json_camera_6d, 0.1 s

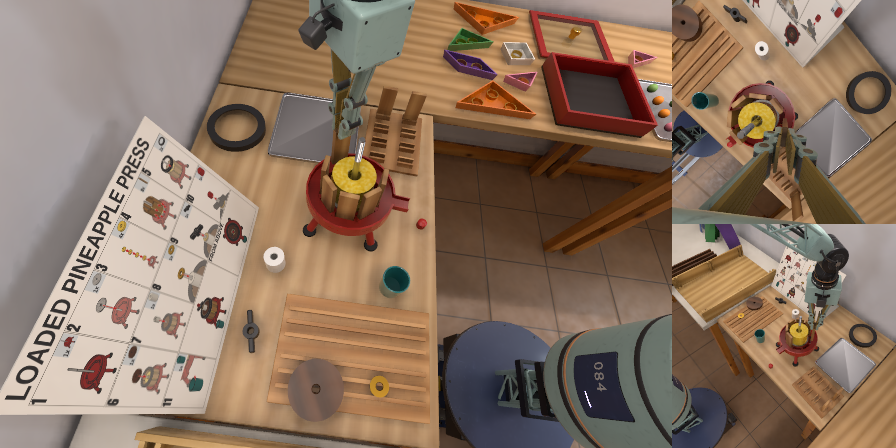R 15 -186 600, -6 43 90, -52 -78 34, 9. Base. Camera 680, 8 -44 -89
{"arm": {"position": [0.015, -0.186, 0.600], "rotation": [-0.851, 0.450, -0.273, -0.522, -0.783, 0.338], "gripper": 0.009}, "base": [0.000, 0.000, 0.000]}

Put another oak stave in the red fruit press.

{"arm": {"position": [0.009, -0.170, 0.613], "rotation": [-0.843, 0.451, -0.294, -0.532, -0.777, 0.336], "gripper": 0.000}, "base": [0.000, 0.000, 0.000]}
